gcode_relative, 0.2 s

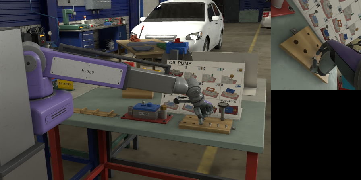R 551 -542 28, -1 -25 -97, 100 -4 0, 5, tips 17 30 104, 18 65 105, 6 36 87, -9 31 79, -18 32 70. Base. Camera -799 -708 563, 90 34 -27, 34 -94 -3

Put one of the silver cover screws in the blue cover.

G91 G1 X0.2 Y-0.4 Z-2.2 A0.0 B0.0 C0.0 S0.3
M100 (index) 0.0 -1.7 -0.6
